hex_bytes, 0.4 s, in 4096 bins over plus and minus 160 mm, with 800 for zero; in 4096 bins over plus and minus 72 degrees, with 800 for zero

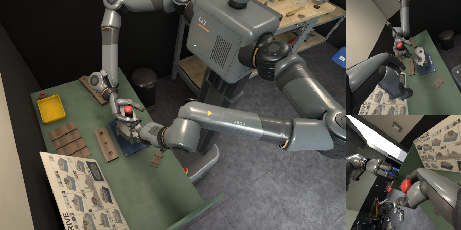R -63 659 453, 98 0 -20, -19 27 -94, 23, tips 17 27 124, 25 66 125, 6 67 125, -14 67 121. L 2 642 327, -1 100 0, 79 1 -62, 58, tips 16 -9 124, 27 -84 125, 6 -84 125, -13 -40 67. Base. Camera 1807, 8 82 57, 99 -10 0

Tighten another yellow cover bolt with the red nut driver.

7CF7537DF9F1757875EEF8018318017F87B08028007BD8018067BD80080080080080080080064E8008008008008008008008008008008008008008007FF
